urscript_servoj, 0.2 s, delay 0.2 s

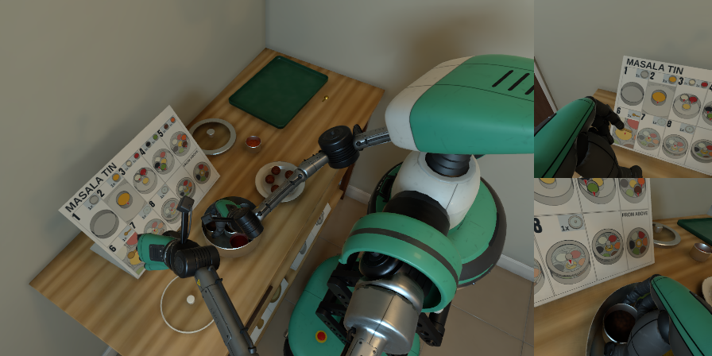R joints 61 -13 -86 63 11 -90 136, 509 169 37, 34 29 -90, 66 -76 1, 35, tips 15 13 124, 15 81 126, 6 45 63, -10 43 56, -22 42 51. L joints 44 96 -43 123 62 -41 92, 501 331 252, 35 -51 -79, -82 -57 0, 37, tips 15 -11 124, 14 -82 125, 6 -44 74, -10 -40 66, -21 -39 60. Torso joints 299. Base. Camera 103 533 999, 30 -50 -81, -86 -51 0
servoj([1.0561, -0.2234, -1.5022, 1.1016, 0.1968, -1.5711, 2.3763]) # right
rq_move(163) # right
set_thumb([0.015, 0.013, 0.124]) # right
set_index([0.015, 0.081, 0.126]) # right
set_middle([0.006, 0.045, 0.063]) # right
set_ring([-0.010, 0.043, 0.056]) # right
set_little([-0.022, 0.042, 0.051]) # right
servoj([0.7629, 1.6777, -0.7426, 2.1540, 1.0904, -0.7121, 1.6139]) # left
rq_move(158) # left
set_thumb([0.015, -0.011, 0.124]) # left
set_index([0.014, -0.082, 0.125]) # left
set_middle([0.006, -0.044, 0.074]) # left
set_ring([-0.010, -0.040, 0.066]) # left
set_little([-0.021, -0.039, 0.060]) # left
set_torso([0.299])
set_base([0.000, 0.000, 0.0000])

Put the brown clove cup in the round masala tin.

servoj([1.0839, -0.2116, -1.4923, 1.1436, 0.2189, -1.6055, 2.3675]) # right
rq_move(152) # right
set_thumb([0.015, 0.010, 0.124]) # right
set_index([0.015, 0.084, 0.126]) # right
set_ring([-0.010, 0.044, 0.055]) # right
set_little([-0.021, 0.042, 0.051]) # right
set_index([0.014, -0.081, 0.125]) # left
set_base([0.000, 0.000, -0.0001])
